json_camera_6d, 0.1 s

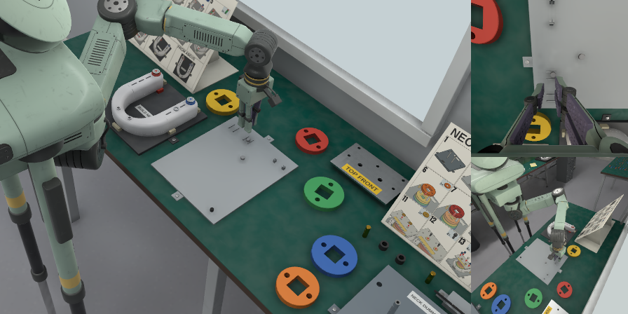R 38 -97 1516, -10 68 73, -73 45 -52, 19. Base. Camera 1093, 10 -68 -73
{"arm": {"position": [0.038, -0.097, 1.516], "rotation": [0.678, 0.583, -0.447, -0.728, 0.450, -0.518], "gripper": 0.019}, "base": [0.000, 0.000, 0.000]}

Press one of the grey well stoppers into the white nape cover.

{"arm": {"position": [0.041, -0.072, 1.521], "rotation": [0.680, 0.580, -0.449, -0.727, 0.449, -0.519], "gripper": 0.019}, "base": [0.000, 0.000, 0.000]}
